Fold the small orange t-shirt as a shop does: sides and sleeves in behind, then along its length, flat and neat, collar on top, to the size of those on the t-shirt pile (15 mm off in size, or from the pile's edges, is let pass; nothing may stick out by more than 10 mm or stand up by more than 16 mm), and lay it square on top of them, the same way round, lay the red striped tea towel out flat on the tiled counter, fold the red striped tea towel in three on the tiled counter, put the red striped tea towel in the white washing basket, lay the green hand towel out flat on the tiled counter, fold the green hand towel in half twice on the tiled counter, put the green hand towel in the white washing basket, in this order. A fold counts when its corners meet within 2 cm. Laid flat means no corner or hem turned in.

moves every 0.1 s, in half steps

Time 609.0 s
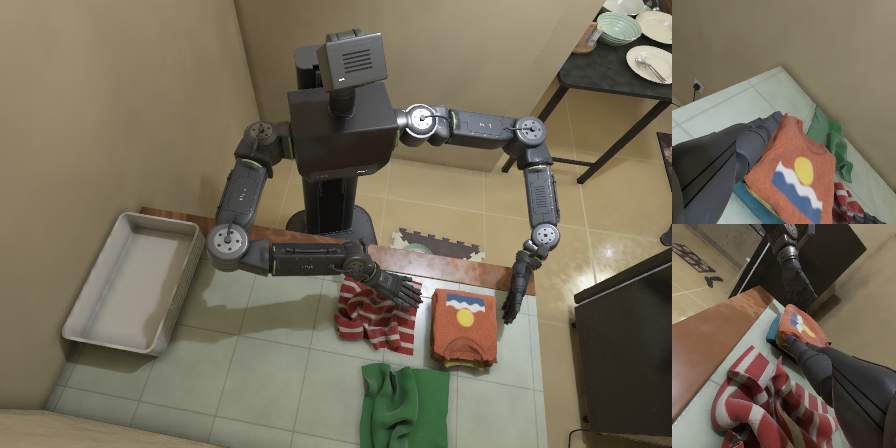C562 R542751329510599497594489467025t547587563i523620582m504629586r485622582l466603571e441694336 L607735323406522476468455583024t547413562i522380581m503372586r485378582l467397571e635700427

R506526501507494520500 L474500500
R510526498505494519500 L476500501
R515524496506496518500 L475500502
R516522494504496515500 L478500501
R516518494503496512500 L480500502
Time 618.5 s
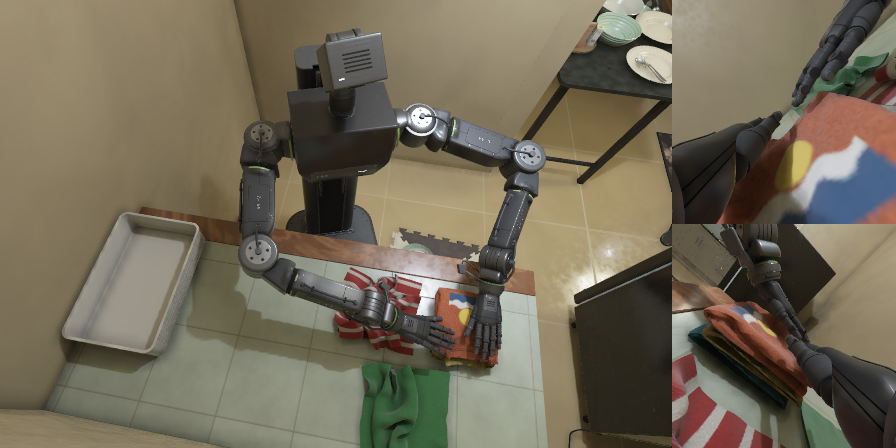C562 R562751300535593490589464473023t547587563i523620582m504626589r485622582l466603571e457705336 L597752303494593465516536592024t547413562i522380581m503372586r485378582l466396571e631704408

hold
hold
R498502504 L498502504l500499499
R498506504 L498506504
R498510504 L498510504
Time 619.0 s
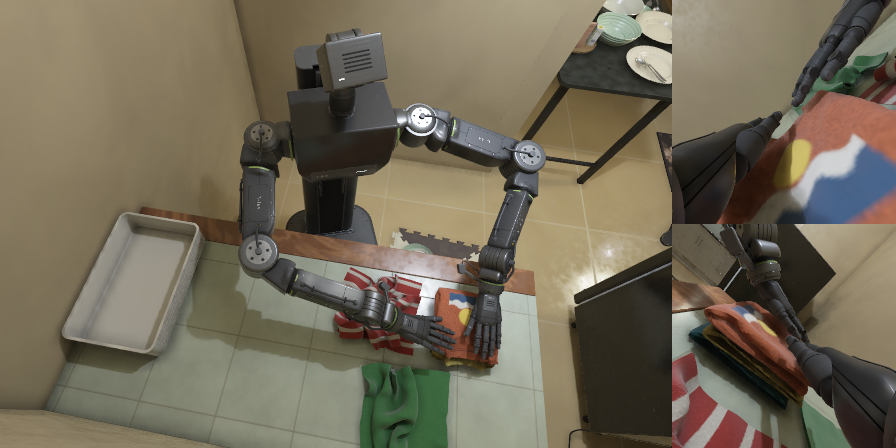C562 R562752300535593490589464473023t547587563i523620582m504626589r485622582l466603571e457705336 L597752303494593465516536592024t547413562i522380581m503372586r485378582l467397572e631704408

R497510503e504500500 L497512501l499499498
R497512503 L497512501
R497512503 L497510501
R498510504 L499510502l500499499
R498510504 L499510502l500499499
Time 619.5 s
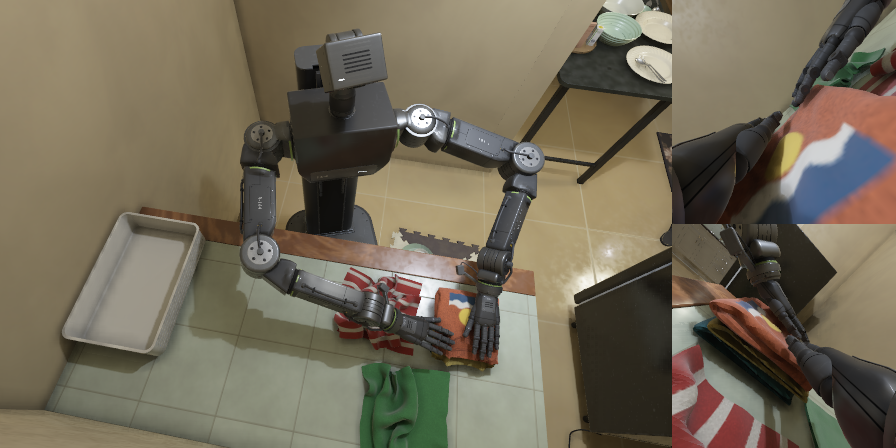C562 R562755300535593490589464473023t547587563i523620582m504626589r485622582l466603571e457706336 L597755303494593465516536592024t547413562i522380581m503372586r485378582l466397572e631705408

R498510504 L499512502
R497512503 L497512501l500499498
R497512503 L497510501
R497512503 L497510503
R498510504 L497510503l500499499
